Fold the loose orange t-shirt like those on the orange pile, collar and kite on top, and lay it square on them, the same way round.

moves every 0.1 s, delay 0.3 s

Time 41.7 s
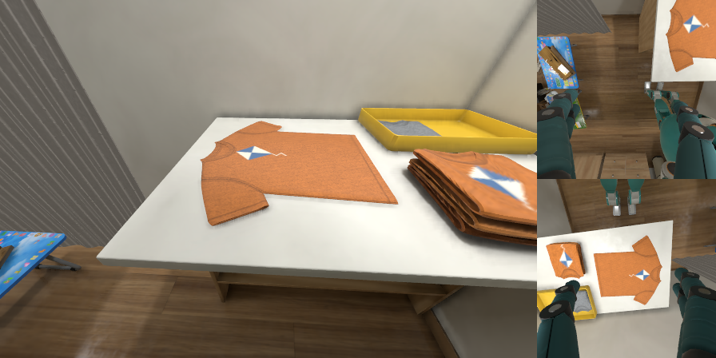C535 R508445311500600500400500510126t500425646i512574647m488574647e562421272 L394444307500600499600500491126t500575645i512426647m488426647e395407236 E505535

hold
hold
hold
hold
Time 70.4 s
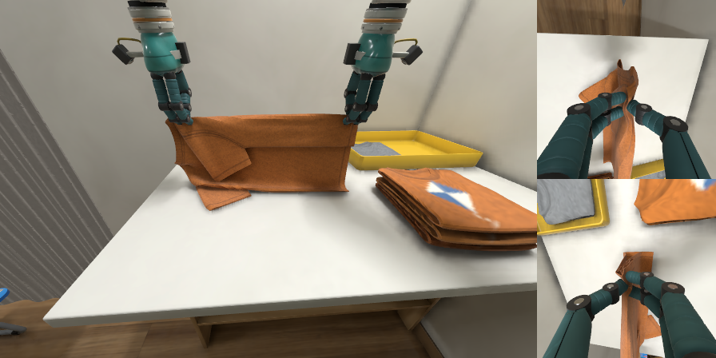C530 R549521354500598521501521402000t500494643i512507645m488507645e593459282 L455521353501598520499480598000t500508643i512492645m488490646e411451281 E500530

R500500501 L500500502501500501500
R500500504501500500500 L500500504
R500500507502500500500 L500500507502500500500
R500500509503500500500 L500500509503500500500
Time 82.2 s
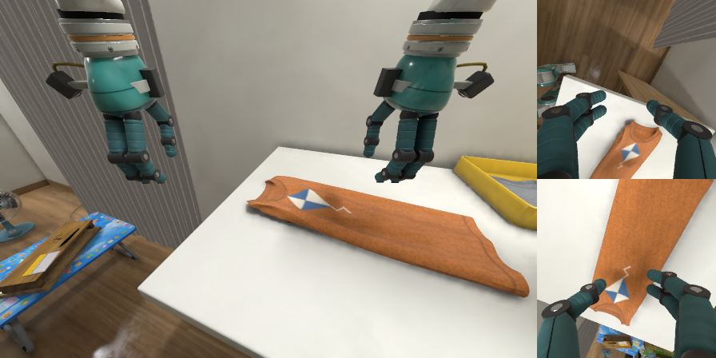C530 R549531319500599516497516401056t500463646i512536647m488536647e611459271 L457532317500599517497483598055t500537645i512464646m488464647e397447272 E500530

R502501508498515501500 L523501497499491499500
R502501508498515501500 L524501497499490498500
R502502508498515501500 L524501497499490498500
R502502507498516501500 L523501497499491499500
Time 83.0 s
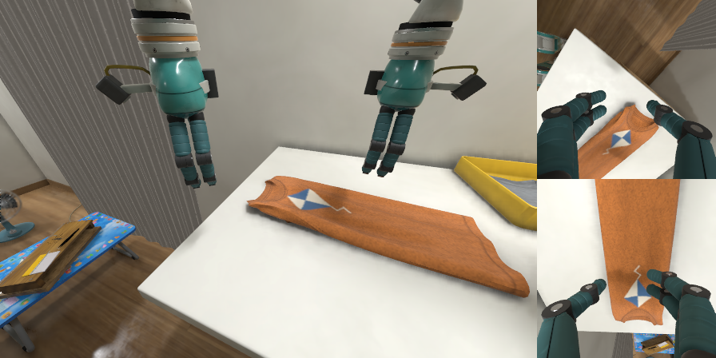C530 R551532325503599510455510411056t500463646i512536647m488536647e607460274 L476532315499599514472486595055t500537645i512464646m488464647e410448280 E500530

R502502507498516501500 L523503497499491499500
R501503506498516501500 L524503497499491498500
R501503506498516501500 L523503497499491498500
R502503506498516501500e494500504 L523503497499491498500
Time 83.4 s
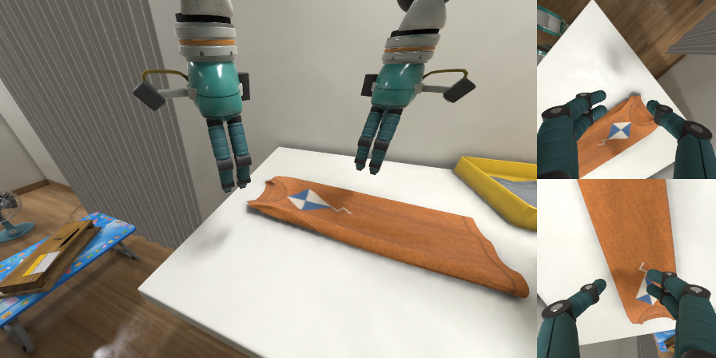C530 R552533328503600506435506424056t500463646i512536647m488536647e605462275 L486534314499599512459488590055t500537645i512464646m488464647e419449283 E500530

R501504505498515501500e494499504 L523503497499490499500
R501503505498515501500 L523502498499490499500
R501504505497516501500 L523503498499491498500
R501504505498516501500 L523503498499491498500
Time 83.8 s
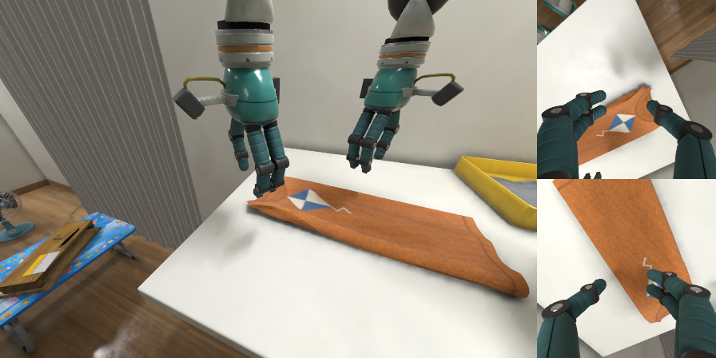C530 R552535330502600502419503442056t500463646i512536647m488536647e602463277 L497535312500599511446491584055t500537645i512464646m488464647e428451286 E500530

R501505505498515500500 L522504497499491498500
R501504505498515501500 L522504497499491499500
R500504504498516501500 L523504498499491499500
R500504504498516501500 L523504498500491498500
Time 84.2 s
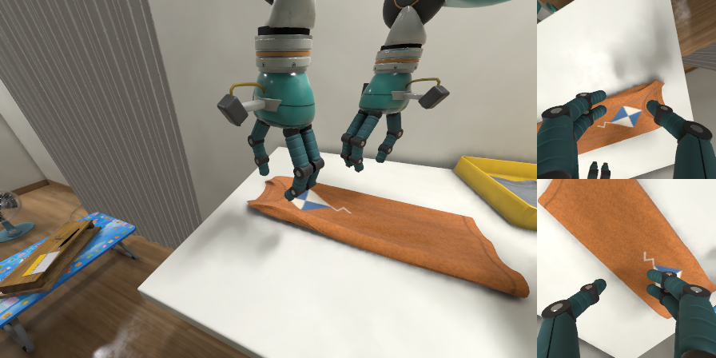C530 R552536332501600498407500463056t500463646i512536647m488536647e600464278 L507536311501600509434494575055t500537645i512464646m488464647e437453288 E500530

R500505504498515501500 L522504497500491498500
R501505503498515501500 L522505498499492499500
R501506503498516500500 L522506498499492499500
R500507503499516500500 L522508498500492499500
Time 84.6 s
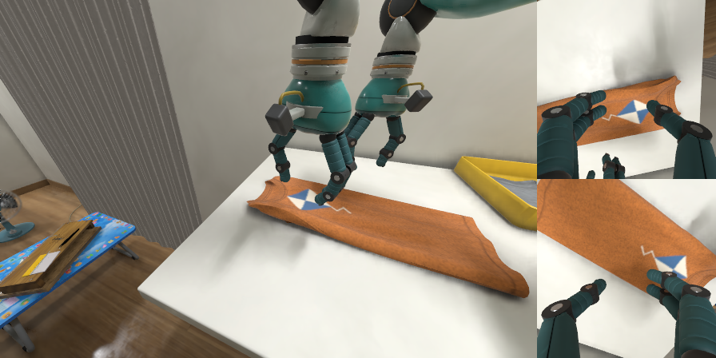C530 R553538334498600495401498486056t500463646i512536647m488536647e598466279 L517538310502600508424496565055t500537645i512464646m488464647e446456288 E500530

R499508503499516499500 L521509498500493499500
R499509503499516499500e496501502 L521510498500493498500
R500510502500515499500 L520510498500492498500
R500510502500514499500 L519510498500493499500
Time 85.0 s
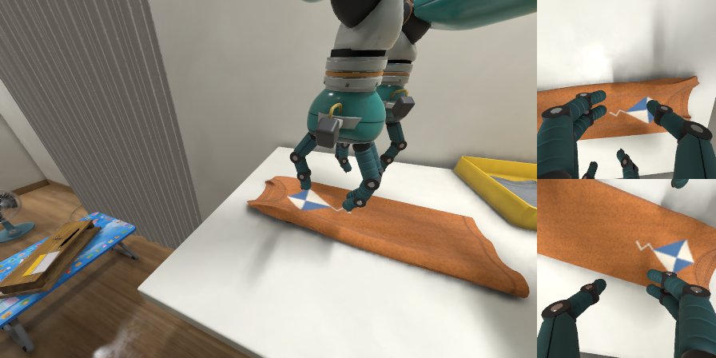C530 R553541336497600493401497510056t500463646i512536647m488536647e597468280 L526541309502600507417497555055t500537645i512464646m488464647e455459287 E500530

R500509501499512499500 L517509498500494499500
R500508501499510499500 L514507499500495499500
R499505501500508499500 L510505500500497499500
R499504501500505499500 L507504499500498500500
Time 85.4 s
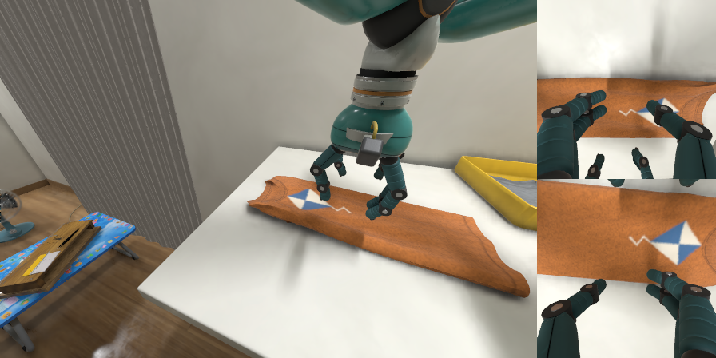C530 R553545337496600493405499532056t500463646i512536647m488536647e595470281 L535545308503600507411499546055t500537645i512464646m488464647e464463286 E500530

R500502500500502500500
hold
hold
hold
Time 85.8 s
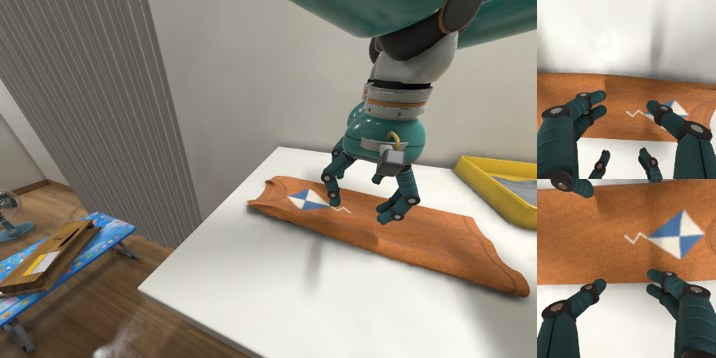C530 R552548337497600492409500542056t500463646i512536647m488536647e594471281 L539547308503600507409500542055t500537645i512464646m488464647e469465285 E500530

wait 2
E492500
E469500
E442500
E425500
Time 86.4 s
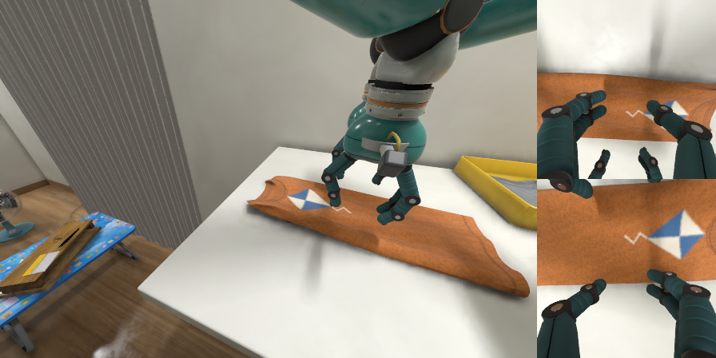C530 R552547337497600493409500542056t500463646i512536647m488536647e594471281 L539547308503600507409500542055t500537645i512464646m488464647e469465284 E500530

E431500
hold
hold
hold
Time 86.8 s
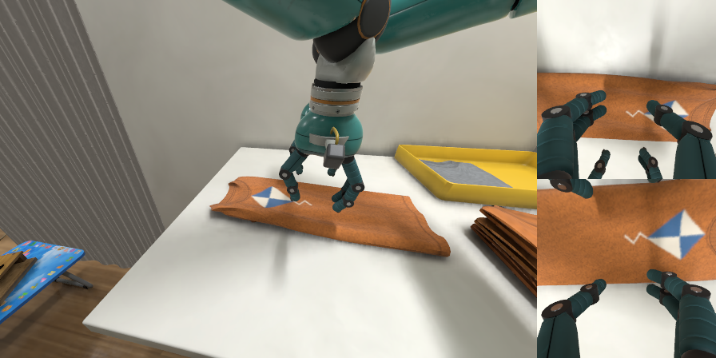C530 R525547346498600492402500519056t500463646i512536647m488536647e579471301 L519547314501600508402500519055t500537645i512464646m488464647e456465275 E486530

hold
hold
hold
hold
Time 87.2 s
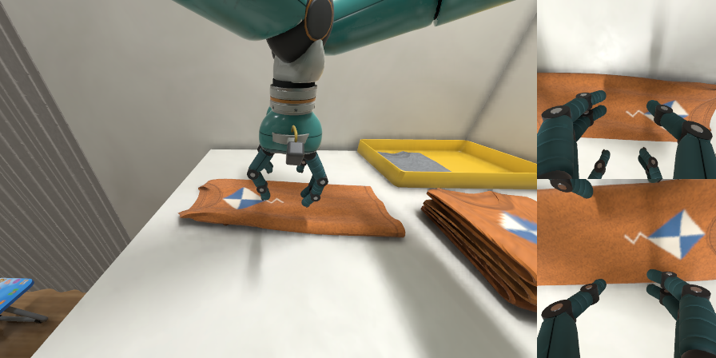C530 R512547348499600492400500508056t500463646i512536647m488536647e571471309 L509547316500600508400500508055t500537645i512464646m488464647e451465270 E480530

R500501500 L500501500
R501503500 L500503500
R501505500 L500505500500500499500
R501506500 L500507500
R501508500500500501500 L500508500
R501509500 L500510500
R502510500 L500511500500500499500
